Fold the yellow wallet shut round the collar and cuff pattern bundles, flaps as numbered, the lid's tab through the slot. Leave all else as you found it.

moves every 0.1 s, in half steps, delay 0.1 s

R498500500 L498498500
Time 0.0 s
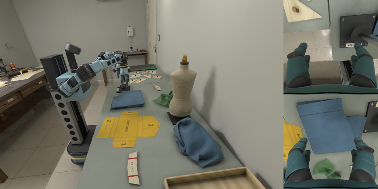C527 R467599501500600500499500600112t519434631i519566631m481566631r481434631e414556447 L442609590500600500501500400112t519566631i519434631m481434631r481566631e388566642

R498496500 L498496500
R498486500e502490502 L498486498e502488498
R498472498e502476500 L498474498e502474498
R498458498e502458500 L498458498e502458498
R496448497e502450500 L498446500e502448498
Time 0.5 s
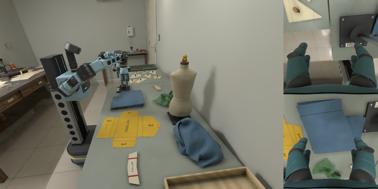C527 R467597502500600500498500600112t519434631i519566631m481566631r481434631e414555447 L442607590500600500502500400112t519566631i519434631m481434631r481566631e388565642

R496436499e499444504 L498436500e502442498
R498434500e501444504 L498434500e503442496
R498436500e501444504 L498436498e503442496
R498442498e502446502 L498440498e502444498
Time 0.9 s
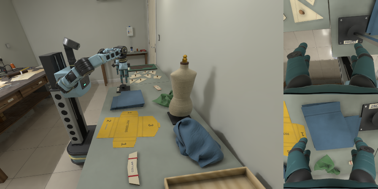C527 R467587502500600500499500600112t519434631i519566631m481566631r481434631e414546447 L442597590500600500501500400112t519566631i519434631m481434631r481566631e388556642

R498444498e502446502 L498444500e502444498
R498446498e502446502 L496446499e500446500
R498446498e502446502 L496446499e500446500
R496446499e502448502 L498446498e502446498
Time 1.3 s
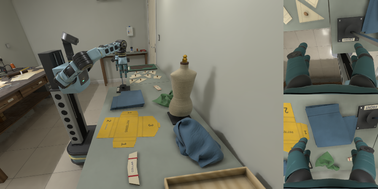C527 R467577501500600500499500600112t519434631i519566631m481566631r481434631e414536448 L442587590500600500501500400112t519566631i519434631m481434631r481566631e388546642

R496446499e502448502 L498446498e502446498
R498448500e502450500 L498448498e502448498
R498448498e502448500 L498446500e502448500
R498446498e502448500 L498446500e502446500
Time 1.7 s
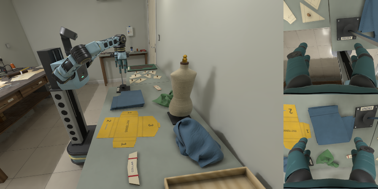C527 R467568502500600500499500600112t519434631i519566631m481566631r481434631e414527448 L442578590500600500501500400112t519566631i519434631m481434631r481566631e388537642

R498444498e502446502 L498444500e502444498
R498446500e502448502 L496446497e502444498
R496454499e502450500 L496452497e502448500
R496466499e502458498 L498464500e502456500
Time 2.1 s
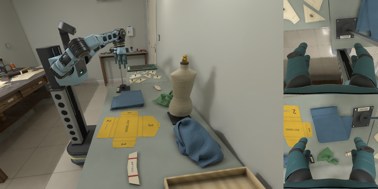C527 R467559501500600500499500600112t519434631i519566631m481566631r481434631e414518447 L442569590500600500502500400112t519566631i519434631m481434631r481566631e388528642

R498480498 L498480500
hold
hold
hold
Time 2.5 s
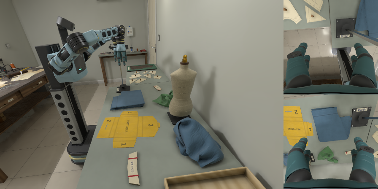C527 R467554501500600500499500600112t519434631i519566631m481566631r481434631e414512447 L442565590500600500501500400112t519566631i519434631m481434631r481566631e388522642

hold
hold
R498502498500504500500
R505512493502516500500e507514495
R515528485504534501500e515534485
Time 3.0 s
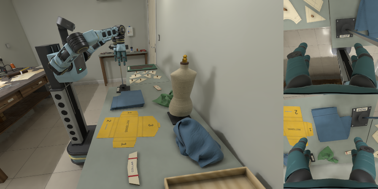C527 R467555501500600500500500600112t519434631i519566631m481566631r481434631e414512447 L442564590500600500501500400112t519566631i519434631m481434631r481566631e388522642

R528548473508558501500e523558474
R536572458509582504500e527582464
R546592441509606504500e525602456
R547608421509626506500e518618448
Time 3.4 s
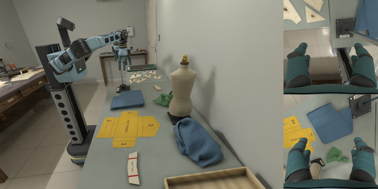C527 R472563497499600504535496594112t519434631i519566631m481566631r481434631e417520443 L442565590500600500501500400112t519566631i519434631m481434631r481566631e388522642

R547620403507640507500e505622444
R540630383502650509500e489624441
R531632369499652508500e478618445 Le502500498
R518628363493648507500e467606447
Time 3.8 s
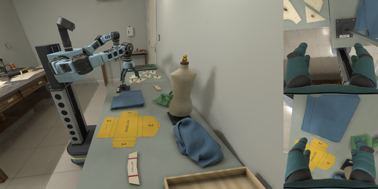C527 R480584481499600509592497538112t519434631i519566631m481566631r481434631e419540434 L442564590500600500501500400112t519566631i519434631m481434631r481566631e388522643

R503616364489636506500e464592454
R494598379487616504500e462574462
R488574402489590504500e467554471
R490548433492560500500e479530482
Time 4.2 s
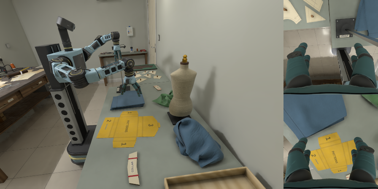C527 R481604458500600503593501462112t519434631i519566631m481566631r481434631e413557425 L442564590500600500501500400112t519566631i519434631m481434631r481566631e388522642

R493524464494532501500e487516491
hold
hold
hold
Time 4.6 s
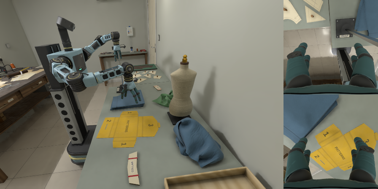C527 R480608451500600500583500444112t519434631i519566631m481566631r481434631e410561423 L442564590500600500502500400112t519566631i519434631m481434631r481566631e388522642

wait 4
R496498501
hold
hold
R498498500
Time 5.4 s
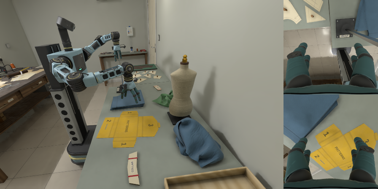C527 R480608452500600500583500445112t519434631i519566631m481566631r481434631e410561423 L442564590500600500501500400112t519566631i519434631m481434631r481566631e388522642

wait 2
B500499502
B501497508
B504492518
B506487529
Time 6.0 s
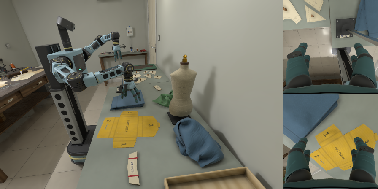C527 R481608452500600500584500445112t519434631i519566631m481566631r481434631e411561423 L442564590500600500502500400112t519566631i519434631m481434631r481566631e387522642

B509482540
B511479551
B513475560
B514472567
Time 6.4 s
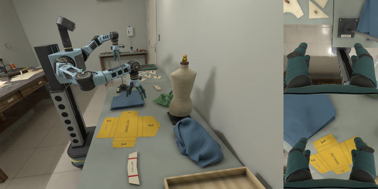C527 R492608461500600500589500454112t519434631i519566631m481566631r481434631e425561424 L438564594500600500513500401112t519566631i519434631m481434631r481566631e378522640

B516469573
B517467579
B518466582
B519465584
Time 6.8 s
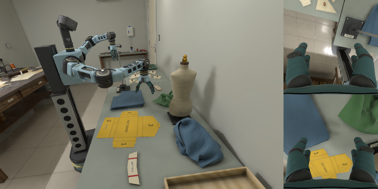C527 R509608481500600500596500473112t519434631i519566631m481566631r481434631e451561432 L429564600500600500533500406112t519566631i519434631m481434631r481566631e361522633

B519465584
B519465584
B518466581
B517468577
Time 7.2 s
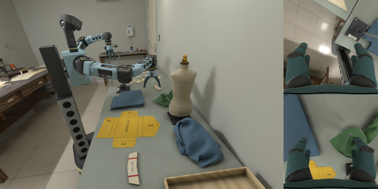C527 R524608508500600500600500497112t519434631i519566631m481566631r481434631e479561446 L418564605500600500554500416112t519566631i519434631m481434631r481566631e344522621

B515470571
B514473564
B512477555
B510481546
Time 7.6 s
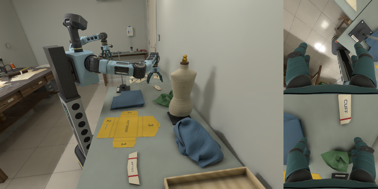C527 R531608534500600500598500518112t519434631i519566631m481566631r481434631e500561464 L408564607500600500570500429112t519566631i519434631m481434631r481566631e332522607

B507485536
B505489525
B503494513
hold
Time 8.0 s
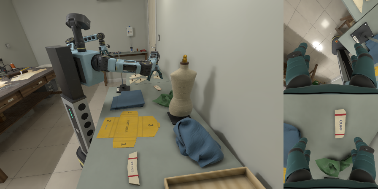C527 R532608548500600500596500528112t519434631i519566631m481566631r481434631e509561475 L402564607500600500578500437112t519566631i519434631m481434631r481566631e326522600

hold
hold
hold
hold
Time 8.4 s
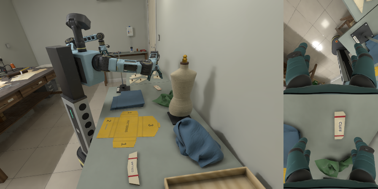C527 R532608549500600500596500529112t519434631i519566631m481566631r481434631e510561476 L402564608500600500578500438112t519566631i519434631m481434631r481566631e326522599

hold
L498500498
L499506496500506500500
L501520492500518502500e508514510
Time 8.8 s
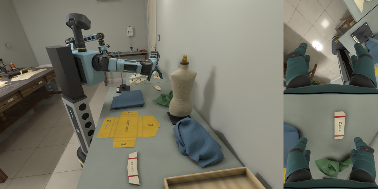C527 R532608549500600500596500529112t519434631i519566631m481566631r481434631e510561476 L402564608500600500578500438112t519566631i519434631m481434631r481566631e326522599

L505536487499532504500e513528517
L508552481499546506500e516544523
L508564477499558506500e520550524
L505574472497568504500e516562523
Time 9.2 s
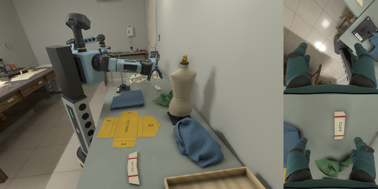C527 R532608549500600500596500529112t519434631i519566631m481566631r481434631e510561476 L402570606498600500568501426112t519566631i519434631m481434631r481566631e328526601

L504580468495574503500e512572523
L501582464496578499500e506586520
L497582463496578497500e504588513
L495578464497576495500e497588507
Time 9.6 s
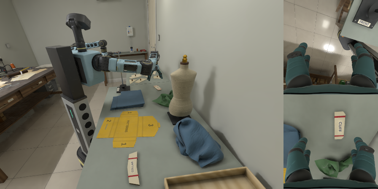C527 R532608549500600500596500529112t519434631i519566631m481566631r481434631e510561476 L404583601495600500531501405112t519566631i519434631m481434631r481566631e330537605

Re499504504 L490572466497572495500e492584499
L488564469497566495500e491576494
L485554473499558496500e488572490
L484546477499548496500e486562487
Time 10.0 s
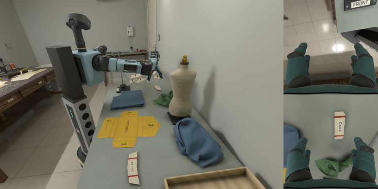C527 R532608549500600500596500529112t519434631i519566631m481566631r481434631e510561476 L403595595498600500488499401112t519566631i519434631m481434631r481566631e329552605

L485536481501538496500e486548487
L488526486500528498500e485532491
L492514490500518498500e495520493
hold
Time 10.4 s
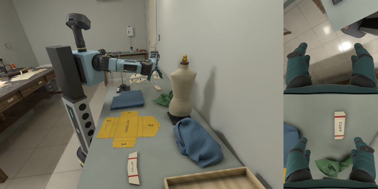C527 R532608549500600500596500529112t519434631i519566631m481566631r481434631e510561476 L400602592500600500463500407112t519566631i519434631m481434631r481566631e326561603

L498502498
hold
hold
hold
hold
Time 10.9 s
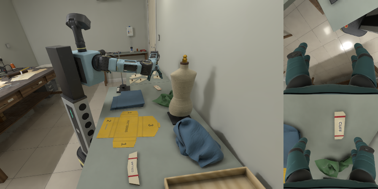C527 R532608549500600500596500529112t519434631i519566631m481566631r481434631e510561476 L400603592500600500460500408112t519566631i519434631m481434631r481566631e326562603

hold
L498498498
L496498497
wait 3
R502506502t500506500i500494500m500494500r500506500
R505516505t500512500i500488500m500488500r500512500
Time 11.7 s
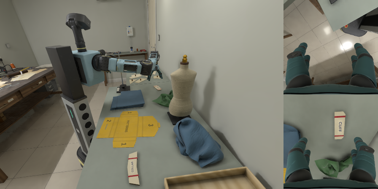C527 R532608549500600500596500529112t519434631i519566631m481566631r481434631e510561476 L400603592500600500460500408112t519566631i519434631m481434631r481566631e325562603

R508526510t500512500
R510532514t500511500i500489500m500489500r500511500
R513538517500498500500t500511500i500489500m500489500r500511500
R515542519t500511500i500489500m500489500r500511500
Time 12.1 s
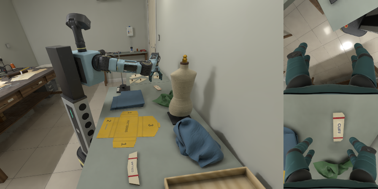C527 R534613551500600499596501529088t519449631i519553631m481553631r481447631e509563478 L400603592500600500460500408112t519566631i519434631m481434631r481566631e325562603

R515544519t500510500i500489500m500489500r500511500
R515542517t500504500i500496500m500496500r500503500
R513538517502498498500t500504500i500496500m500496500r500504500
R512534514t500500499i500500499m500500499r500500499
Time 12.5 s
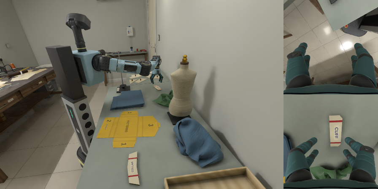C527 R537620554499600499595501530067t519459631i519543632m481543632r481457632e508565483 L400603592500600500460500408112t519566631i519434631m481434631r481566631e325562603

R510530512t500509499i500486499m500486499r500514499
R508526510t500501500i500497500m500497500r500503500
R506520509t500510499i500485498m500485498r500515498
R505516507t500497500i500503500m500503500r500497500
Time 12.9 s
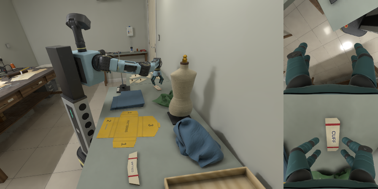C527 R539626557499600500595501531056t519464631i519536631m481536631r481464631e506567487 L400603592500600500460500408112t519566631i519434631m481434631r481566631e325562603

Ri500504500m500504500r500496500
hold
hold
hold
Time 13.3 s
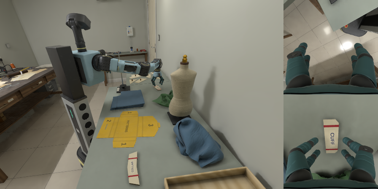C527 R539627558500600500595500531060t519462631i519538631m481538631r481462631e505567489 L400603592500600500460500408112t519566631i519434631m481434631r481566631e325562603

hold
R499524504500498500500
R500546508500496500500
R500560508
R501554504
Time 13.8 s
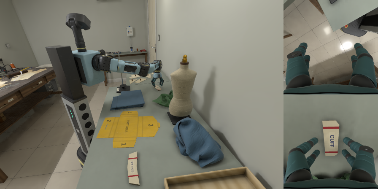C527 R540632559500600500595500532061t519461631i519538631m481538631r481461631e504568491 L400603592500600500460500408112t519566631i519434631m481434631r481566631e325562603

R500534500
R498516498
R499504496500500498500
hold
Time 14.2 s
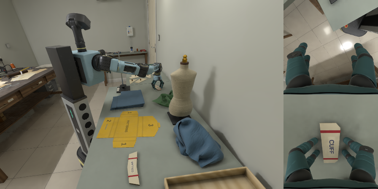C527 R540637559500600500595500532061t519461631i519539631m481539631r481462631e502571493 L400603592500600500460500408112t519566631i519434631m481434631r481566631e325562603

hold
R500502498t500506500i500494500m500494500r500506500
R500500498t500512500i500488500m500488500r500512500
Rt500512500m500488500
Rt500511500i500488500m500488500r500512500
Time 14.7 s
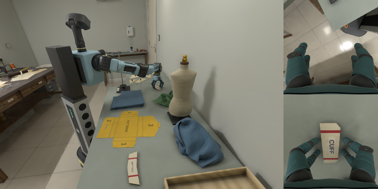C527 R540637559500600500595500532053t519466631i519536631m481535631r481465631e502571493 L400603592500600500460500408112t519566631i519434631m481434631r481566631e325562603

Rt500502500i500496500m500496500r500504500
Rt500505499i500491498m500492498r500508498
Rt500508498i500486497m500487497r500513497
hold
Ri500488497r500512497
R499498496
R497480495
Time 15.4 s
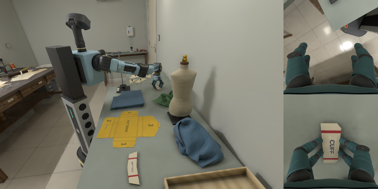C527 R540637559500600500595500532039t519473631i519528631m481528631r481472631e502571493 L400603592500600500460500408112t519566631i519434631m481434631r481566631e325562603

R494456497500498500500
R482424499500494500500e518470481
R463404501500488500500 L498498498
R438404503500482500500
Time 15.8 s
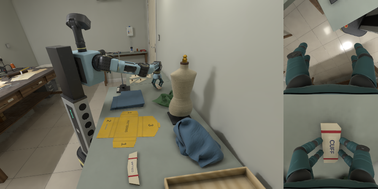C527 R539632559500600500594500533039t519473631i519528631m481528631r481472631e504569491 L400603592500600500460500408112t519566631i519434631m481434631r481566631e325562603

R416418502500478500500
R395442505500476502500
R383460504500476502500
R379476506498476502500
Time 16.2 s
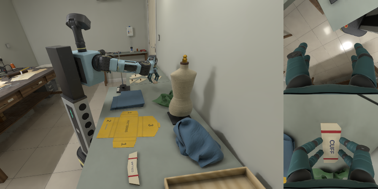C527 R527617560501600501590499544039t519473631i519528631m481528631r481472631e507565485 L400603592500600500460500408112t519566631i519434631m481434631r481566631e325562603

R383482506498476502500
R397488505500478502500
R418490503500482502500
R447494500e499498508
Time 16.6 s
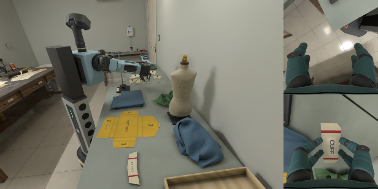C527 R507614561501600500583499556039t519473631i519528631m481528631r481472631e507566485 L400603592500600500460500408112t519566631i519434631m481434631r481566631e325562603

R474496499500494502500
hold
hold
hold
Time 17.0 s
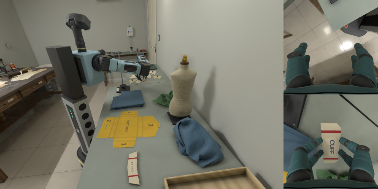C527 R501613562501600500580499560039t519473631i519528631m481528631r481472631e507566486 L400603592500600500460500408112t519566631i519434631m481434631r481566631e325562603

B499500499
B493498493
B482494481
B468489467
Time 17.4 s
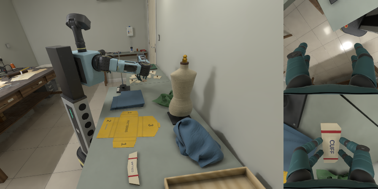C527 R501613561500600500580500560039t519473631i519528631m481528631r481472631e506566484 L400603591500600500459500409112t519566631i519434631m481434631r481566631e326562602

R498496489 B456485455
B446482446
B440480439
B437480436
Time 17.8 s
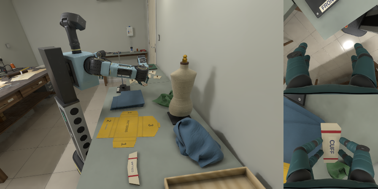C527 R502613530500600500587500550039t519473631i519528631m481528631r481472631e499566454 L406603572500600500449500414112t519566631i519434631m481434631r481566631e333562593

B438481436
B442482440
B449484448
B459486458
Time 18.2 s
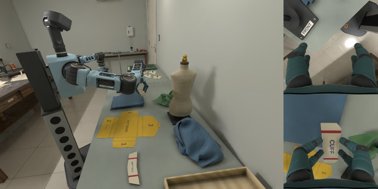C527 R497613484500600500594500534039t519473631i519528631m481528631r481472631e480566410 L410603543500600500434500424112t519566631i519434631m481434631r481566631e342562576

B471490470
B485494483
B495498491
B500497488
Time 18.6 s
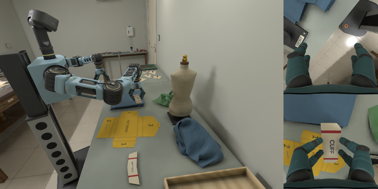C527 R491613461500600501597500525039t519473631i519528631m481528631r481472631e467566389 L409603527500600500428500431112t519566631i519434631m481434631r481566631e346562567

B501493475
B501489461
B500486448
B499483438
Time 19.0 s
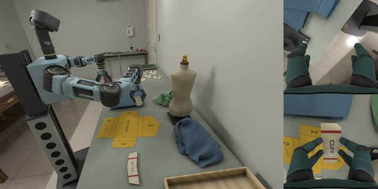C527 R494613452500600499598500519039t519473631i519528631m481528631r481472631e465566380 L417603523500600499423500436112t519566631i519434631m481434631r481566631e355562565

B499480430
B500479424
B500478420
B500478419
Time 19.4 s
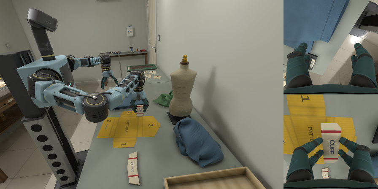C527 R497613418500600500600500500039t519473631i519528631m481528631r481472631e455566354 L435603503500600500413500451112t519566631i519434631m481434631r481566631e382562557

B499478420
B499479423
B499481429
B500483437
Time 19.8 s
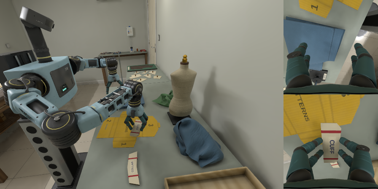C527 R492613378500600500597500477039t519473631i519528631m481528631r481472631e437566326 L451603475500600500404500473112t519566631i519434631m481434631r481566631e412562540

B500486447
B500489459
B500492471
B500496485
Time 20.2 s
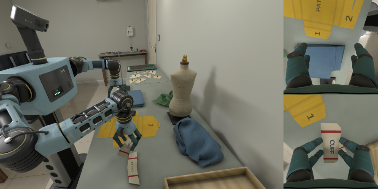C527 R484613353500600500592500462039t519473631i519528631m481528631r481472631e421566309 L458603455500600500401500488112t519566631i519434631m481434631r481566631e430562525

hold
hold
hold
hold
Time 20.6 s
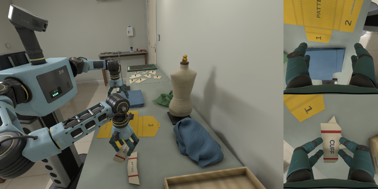C527 R482613349500600500591500460039t519473631i519528631m481528631r481472631e418566307 L459603452500600500400500491112t519566631i519434631m481434631r481566631e433562522

hold
R496502530500494500500 L508502520500506500500
R496506566500490500500 L520508546500512500500
R496508605500484500500 L533514573500520500500
